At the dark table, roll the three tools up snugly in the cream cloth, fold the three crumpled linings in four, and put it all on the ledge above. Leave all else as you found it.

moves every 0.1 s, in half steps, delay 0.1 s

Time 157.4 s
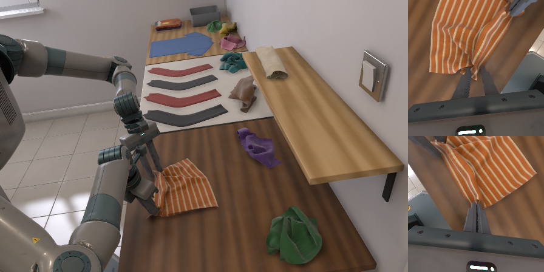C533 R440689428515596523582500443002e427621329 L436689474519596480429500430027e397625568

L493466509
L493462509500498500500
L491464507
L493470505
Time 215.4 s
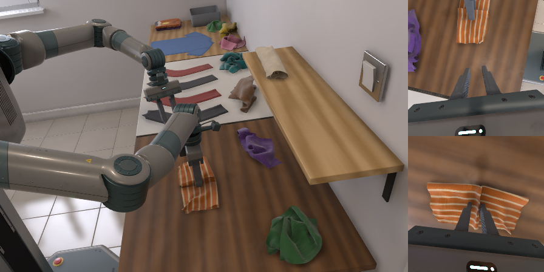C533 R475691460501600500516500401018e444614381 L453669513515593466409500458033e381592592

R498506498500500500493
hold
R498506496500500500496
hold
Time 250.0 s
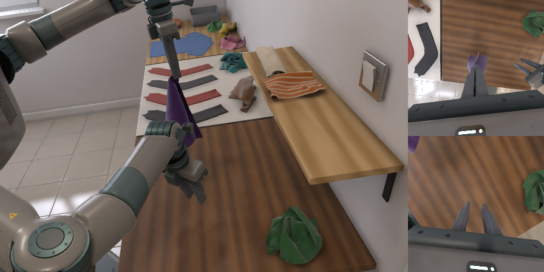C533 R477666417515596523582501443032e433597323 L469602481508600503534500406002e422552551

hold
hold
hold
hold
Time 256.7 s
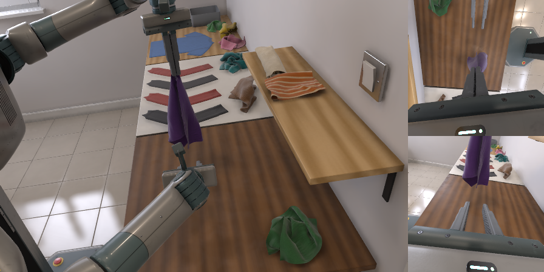C533 R473652436493547588600500508035e419620316 L469598476502600491405500470002e423554551

hold
hold
hold
hold
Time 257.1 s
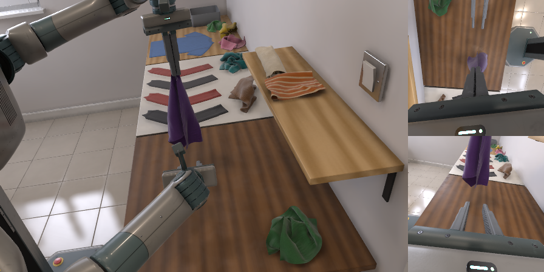C533 R474652436493547588600500508035e419620316 L469598476502600492405500470002e423554551

hold
hold
hold
hold
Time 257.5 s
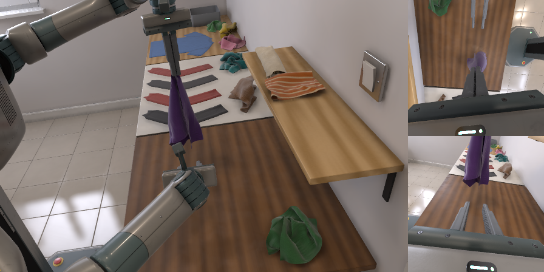C533 R474653436493547588600500508035e419620316 L469598476502600492405500470002e423554551

hold
hold
hold
hold
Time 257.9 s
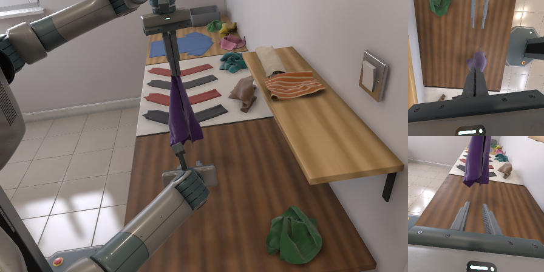C533 R474653436493547588600500508035e419620316 L469598476502600492405500470002e423554551

hold
hold
hold
hold
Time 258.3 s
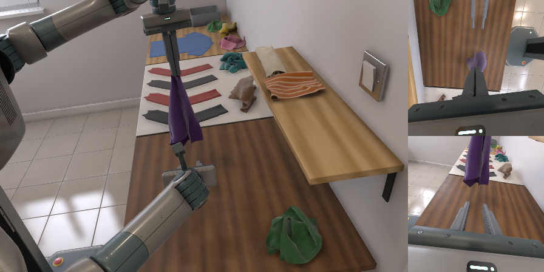C533 R474652436493547588600500508035e419620316 L469598476502600492405500470002e423554551

hold
hold
hold
hold
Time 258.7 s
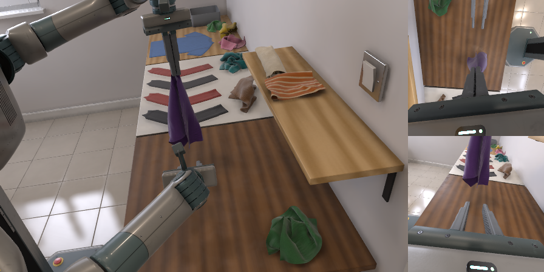C533 R474652436493547588600500508035e419620316 L469598476502600492405500470002e423554551

hold
R499500508
R498500518502498500497
R499502530504498500500
R500502540506500501500
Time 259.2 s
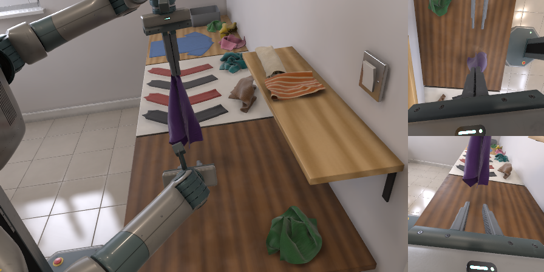C533 R474653437493547588600500508034e419620316 L469598476502600492405500470002e423554551

R499504552506500501500
R500506562508500501497e520520544
R498508568508500501500
R498508570510500501500
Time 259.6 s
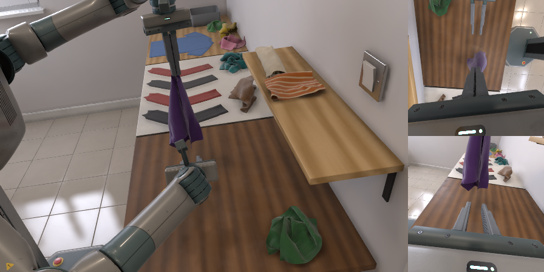C533 R474654445492544590600500509029e421623322 L469598476502600492405500470002e423554551

R496508572510500501500
R494510572508500501500
R494510570506500501500
R492510570
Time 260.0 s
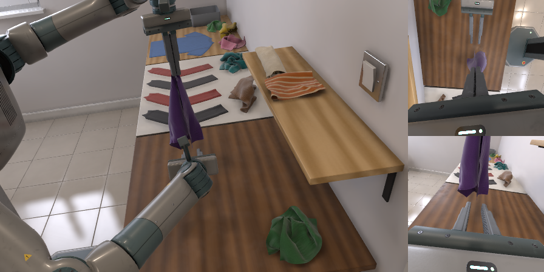C533 R474655456492539592600500509029e424628330 L469598476502600492405500470002e423554551

R492510564
R493508554
R494506542
R495504530
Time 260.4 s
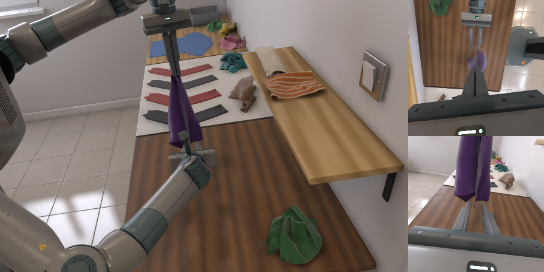C533 R473657467491537592600500509029e426630337 L469598476502600492405500470002e423554551

R496502518
hold
hold
hold
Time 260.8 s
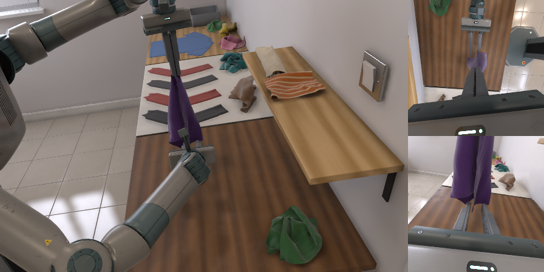C533 R473658471491537592600500509029e427631340 L469598476502600492405500470002e423554551

R498498500500500498471
hold
hold
R498498500500500500500
